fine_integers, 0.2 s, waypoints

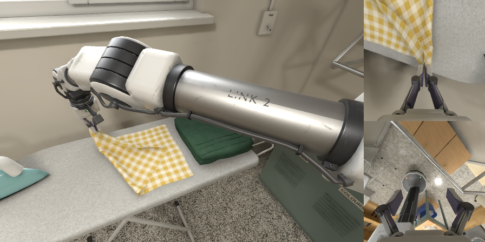R 563 -247 1330, 0 0 -100, 0 -100 0, 96. L 253 904 982, 13 3 -99, -88 46 -10, 2. Camera -125 451 1461, 72 24 -64, 35 -94 4
56278,-24676,133039,31415,4,-24,9600,25337,90364,98155,-15633,25725,-611,212

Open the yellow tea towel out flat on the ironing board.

56347,-24709,133013,31416,2,-16,9600,21252,94540,95302,-13818,24889,856,12
